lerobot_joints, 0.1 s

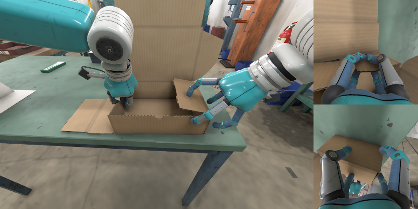R joints 47 55 -67 127 48 -57 -56, 382 -123 66, 30 45 -84, -77 63 6, 89, tips 0 -50 123, 49 0 123, 0 52 122, -53 0 122. L joints 69 30 -83 98 50 -85 -50, 464 108 31, 34 15 -93, 66 66 35, 3, tips 0 8 123, 7 0 122, 0 -8 123, -7 0 122. Torso joints 485. Base. Head 0 40. Camera 160 0 268, 77 0 -64, 0 -100 0
{"right_j1.pos": 47.5, "right_j2.pos": 55.4, "right_j3.pos": -67.5, "right_j4.pos": 127.1, "right_j5.pos": 47.9, "right_j6.pos": -56.9, "right_j7.pos": -56.0, "right_grip.pos": 70, "right_thumb_x.pos": 0.0, "right_thumb_y.pos": -49.7, "right_thumb_z.pos": 123.3, "right_index_x.pos": 48.8, "right_index_y.pos": 0.0, "right_index_z.pos": 122.9, "right_middle_x.pos": 0.0, "right_middle_y.pos": 52.4, "right_middle_z.pos": 122.3, "right_ring_x.pos": -53.3, "right_ring_y.pos": 0.0, "right_ring_z.pos": 121.7, "left_j1.pos": 69.3, "left_j2.pos": 30.1, "left_j3.pos": -83.4, "left_j4.pos": 98.2, "left_j5.pos": 50.4, "left_j6.pos": -84.6, "left_j7.pos": -49.8, "left_grip.pos": 2, "left_thumb_x.pos": 0.0, "left_thumb_y.pos": 8.1, "left_thumb_z.pos": 122.8, "left_index_x.pos": 7.5, "left_index_y.pos": 0.0, "left_index_z.pos": 122.2, "left_middle_x.pos": 0.0, "left_middle_y.pos": -8.2, "left_middle_z.pos": 123.1, "left_ring_x.pos": -6.5, "left_ring_y.pos": 0.0, "left_ring_z.pos": 121.8, "t1.pos": 484.7, "forward.pos": 0.0, "left.pos": 0.0, "turn_left.pos": 0.0, "pan.pos": 0.0, "tilt.pos": 39.9}

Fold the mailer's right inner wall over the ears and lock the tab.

{"right_j1.pos": 48.2, "right_j2.pos": 54.6, "right_j3.pos": -67.5, "right_j4.pos": 126.4, "right_j5.pos": 48.3, "right_j6.pos": -57.6, "right_j7.pos": -55.9, "right_grip.pos": 68, "right_thumb_x.pos": 0.0, "right_thumb_y.pos": -49.9, "right_thumb_z.pos": 123.3, "right_index_x.pos": 49.3, "right_index_y.pos": 0.0, "right_index_z.pos": 122.9, "right_middle_x.pos": 0.0, "right_middle_y.pos": 49.2, "right_middle_z.pos": 123.4, "right_ring_x.pos": -52.9, "right_ring_y.pos": 0.0, "right_ring_z.pos": 122.3, "left_j1.pos": 69.0, "left_j2.pos": 29.3, "left_j3.pos": -84.0, "left_j4.pos": 96.5, "left_j5.pos": 51.2, "left_j6.pos": -84.4, "left_j7.pos": -51.2, "left_grip.pos": 0, "left_thumb_x.pos": 0.0, "left_thumb_y.pos": -17.9, "left_thumb_z.pos": 102.8, "left_index_x.pos": -25.5, "left_index_y.pos": 0.0, "left_index_z.pos": 92.2, "left_middle_x.pos": 0.0, "left_middle_y.pos": 26.8, "left_middle_z.pos": 91.1, "left_ring_x.pos": 27.5, "left_ring_y.pos": 0.0, "left_ring_z.pos": 91.8, "t1.pos": 484.3, "forward.pos": 0.1, "left.pos": 0.0, "turn_left.pos": 0.0, "pan.pos": -0.1, "tilt.pos": 39.9}
